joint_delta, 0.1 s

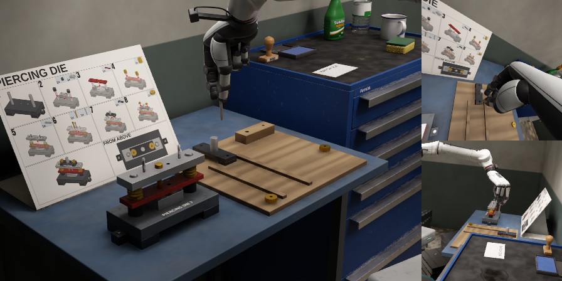R joints -32 6 90 -50 71 37, 612 247 208, 0 -1 -100, 97 -25 0, 1, tips 22 54 176, 34 76 178, 9 77 178, -14 60 83, -31 58 76. Torso joints 358. Base. Camera -554 966 645, 80 -47 -38, -51 -86 -1

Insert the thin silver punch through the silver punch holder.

R442509474468562525499t501507498i499497499m500497499r500500500l501500501 B500500500
